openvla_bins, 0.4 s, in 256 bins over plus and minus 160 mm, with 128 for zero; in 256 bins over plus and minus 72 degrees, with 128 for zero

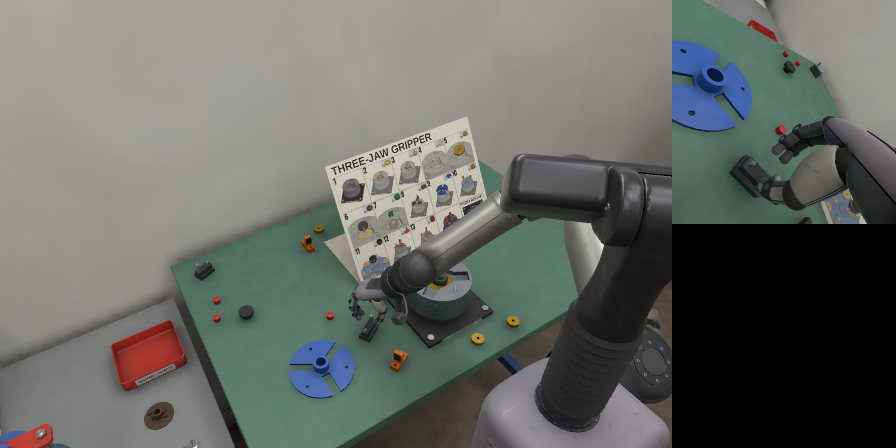R 69 197 1025, 5 76 64, -88 -27 39, 27, tips 13 19 104, 20 59 105, 5 59 105, -8 34 56. Base. Camera 1721, -5 -77 -64

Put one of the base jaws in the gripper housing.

129 140 139 128 128 128 85 128 128 128 128 128 128 128 128 128 128 128 128 128 128 128
